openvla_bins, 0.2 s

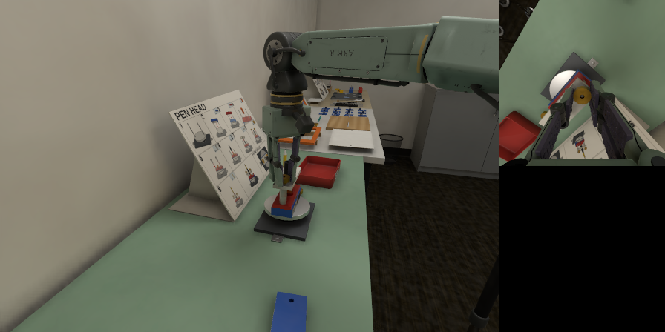R 76 17 598, 2 92 38, -94 15 -32, 25. Camera 1186, -2 -92 -38

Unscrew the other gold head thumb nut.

128 128 128 128 127 128 0
